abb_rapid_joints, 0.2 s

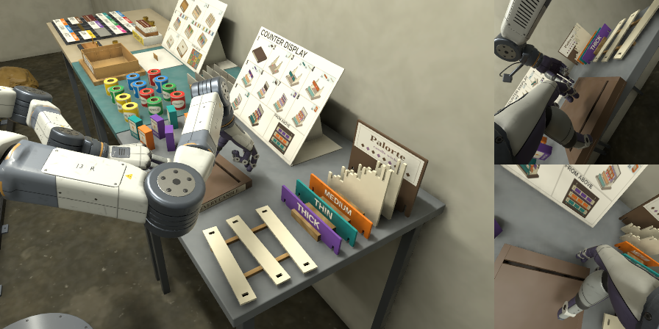R joints 62 54 -60 93 56 -89 64, 583 -343 58, -25 16 -96, 81 -51 -29, 96, tips 15 -12 123, 24 106 124, 7 106 126, -10 40 66, -21 39 60. L joints 59 -5 -92 104 2 -79 58, 416 -239 56, 44 -11 -89, -60 70 -38, 76, tips 15 -1 124, 24 -92 125, 6 -92 125, -10 -40 66, -21 -39 59. Torso joints 651. Base. Camera -48 -876 664, 65 48 -59, 60 -80 0
T_ROB_R: MoveAbsJ [61.7,54.2,-59.6,92.6,56.2,-88.7,64.1], vmax, fine, tool0;
T_ROB_R: g_MoveTo 96.0;
T_ROB_R: Set_thumb [15.1,-12.3,123.0];
T_ROB_R: Set_index [24.0,105.6,124.3];
T_ROB_R: Set_middle [6.5,105.8,125.7];
T_ROB_R: Set_ring [-9.9,40.1,66.1];
T_ROB_R: Set_little [-21.5,39.2,59.6];
T_ROB_L: MoveAbsJ [59.4,-5.1,-92.2,104.3,2.2,-78.6,58.5], vmax, fine, tool0;
T_ROB_L: g_MoveTo 76.1;
T_ROB_L: Set_thumb [15.3,-1.3,124.1];
T_ROB_L: Set_index [23.8,-92.4,125.3];
T_ROB_L: Set_middle [6.0,-92.5,124.9];
T_ROB_L: Set_ring [-10.1,-40.3,65.9];
T_ROB_L: Set_little [-21.4,-39.3,59.2];
Set_torso [651.0];
Set_base [0.0,0.0,0.0];

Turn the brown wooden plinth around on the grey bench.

T_ROB_R: MoveAbsJ [60.2,54.1,-59.9,92.7,55.3,-87.2,64.6], vmax, fine, tool0;
T_ROB_R: Set_thumb [14.9,-12.0,123.1];
T_ROB_R: Set_index [24.0,105.3,124.4];
T_ROB_R: Set_middle [6.6,105.4,125.7];
T_ROB_R: Set_ring [-9.9,40.2,66.5];
T_ROB_R: Set_little [-21.0,39.4,59.9];
T_ROB_L: MoveAbsJ [57.7,-5.1,-93.1,103.0,0.2,-77.4,58.8], vmax, fine, tool0;
T_ROB_L: g_MoveTo 76.0;
T_ROB_L: Set_thumb [15.1,-1.1,124.1];
T_ROB_L: Set_index [23.8,-92.6,125.3];
T_ROB_L: Set_middle [6.0,-92.6,124.9];
T_ROB_L: Set_ring [-10.1,-40.2,65.7];
T_ROB_L: Set_little [-21.2,-39.1,58.9];
